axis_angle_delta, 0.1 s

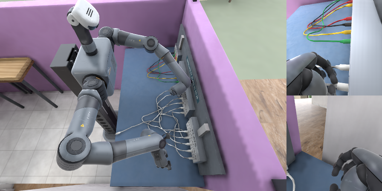R 440 -481 145, 41 11 -91, 9 -99 -7, 6, tips 17 31 108, 25 62 109, 6 44 75, -13 40 66. L 583 5 69, 40 -6 -91, 50 -82 27, 0, tips 14 -40 107, 25 -54 109, 6 -45 64, -14 -43 57. Base. Camera 333 -569 984, -3 53 -85, 100 -1 -4

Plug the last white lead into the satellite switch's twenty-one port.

right position: 0.4 -0.1 -0.2; rotation: 0.29 0.96 -0.02 0.3; gripper: 0.6; thumb: 0.0 0.0 0.0; index: 0.0 0.0 0.0; middle: 0.0 -0.1 -0.1; ring: 0.0 0.0 0.0
left position: 0.0 0.2 -0.2; rotation: 0.03 -0.40 -0.92 0.6; gripper: 0.1; thumb: 0.6 -1.3 -0.9; index: -0.1 1.8 -1.1; middle: 0.0 0.0 0.1; ring: 0.0 0.0 0.0
base: 0.0 0.0 0.0
